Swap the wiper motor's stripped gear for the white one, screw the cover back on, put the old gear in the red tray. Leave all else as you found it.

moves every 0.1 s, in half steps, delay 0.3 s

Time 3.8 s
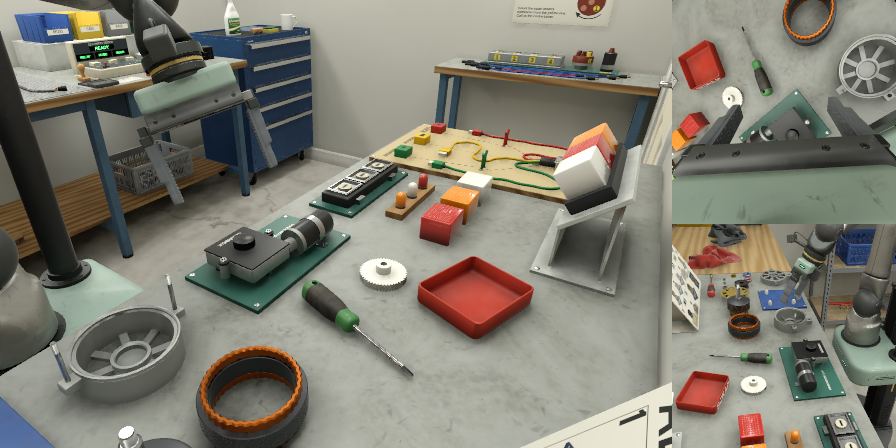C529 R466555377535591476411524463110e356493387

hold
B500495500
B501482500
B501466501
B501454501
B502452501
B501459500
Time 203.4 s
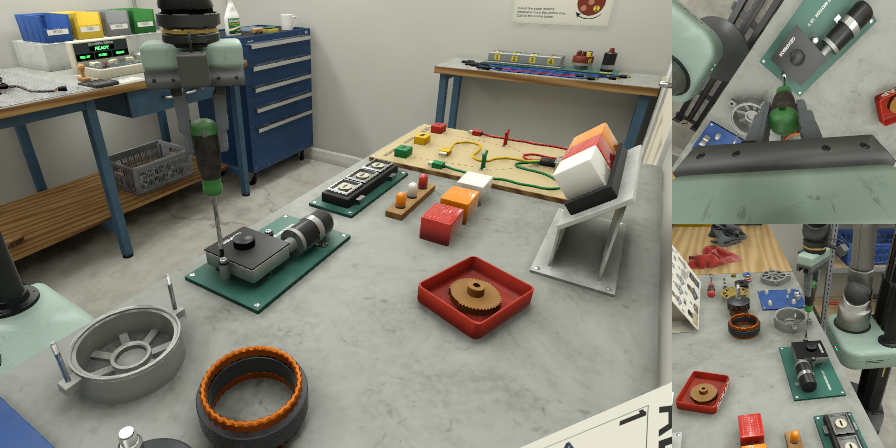C529 R457548390500600500594500534031e370494369

R499500498500388500500
R499500498500388500500
R500500497500388500500
R500500497500388500500
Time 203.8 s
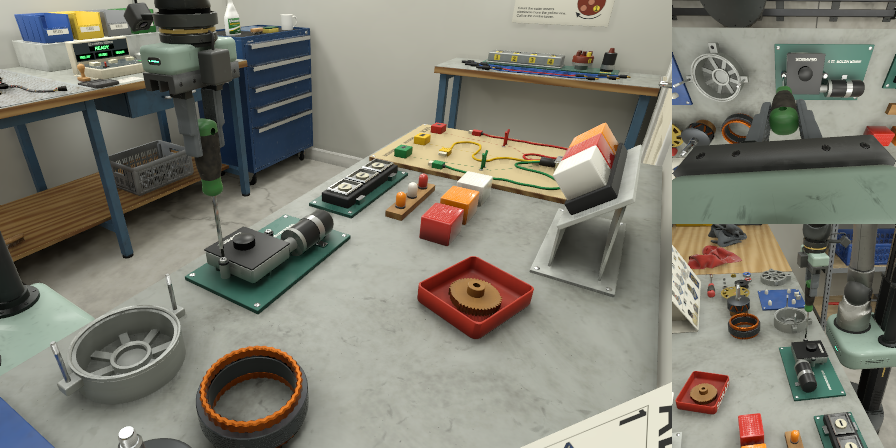C529 R457548389500600500536500593031e369494368

R500500497500388500500
R500500497500388500500
R502500499500388500500
R502500499500388500500
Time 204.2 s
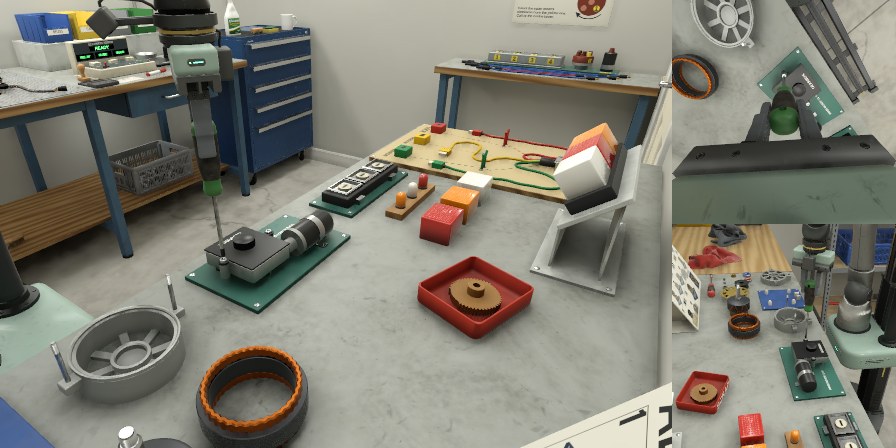C529 R457548389500600500453500588031e369494368

R503498500499388498500
R503498500499388498500
R503502500500388500500
R503502500500396500500
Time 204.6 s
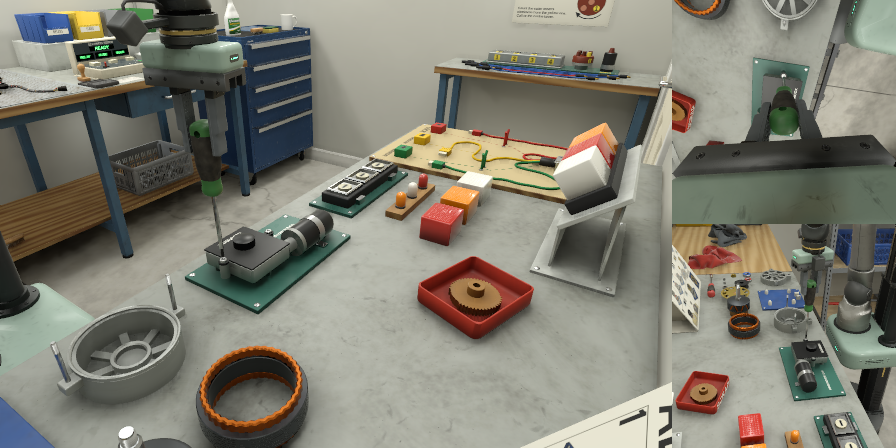C529 R457548388500600500403500522031e369494367

R502502499500436500500
R500500500500478500500
R500500500500496500500
hold
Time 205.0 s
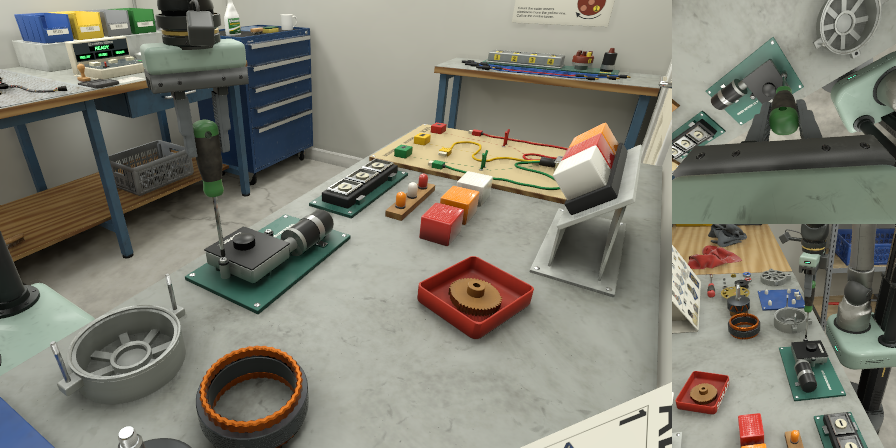C529 R458548388500600500415500447031e370494367

hold
R500506500
R500512500500504500500
R498508501500532500500
R498506501500562500500
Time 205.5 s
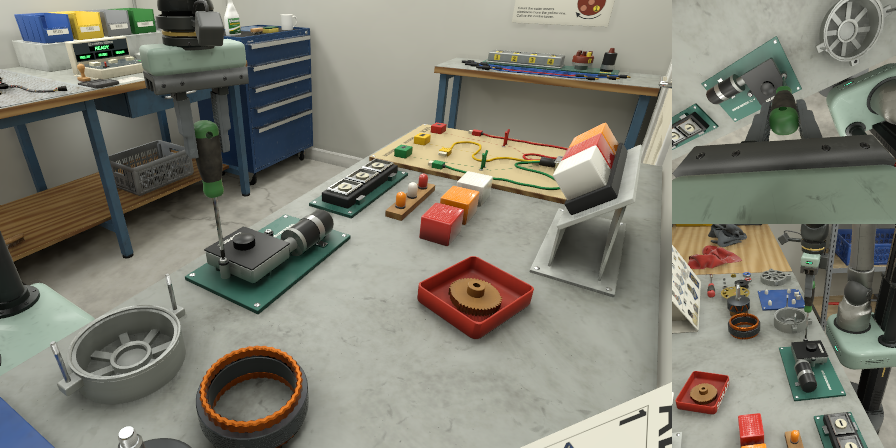C529 R458549388500600500417500444031e370494367

R499506498500576500500
R499506498500578500500
R500506500500578500500
R498506501500580500500
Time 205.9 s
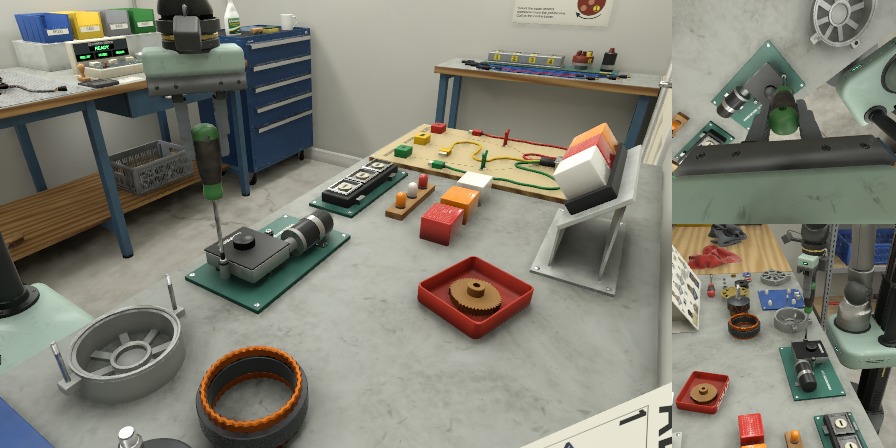C529 R458550388500600500404500471031e370494367

R498506501500580500500
R498506501500578500500
R500506500500578500500
R500506500500578500500
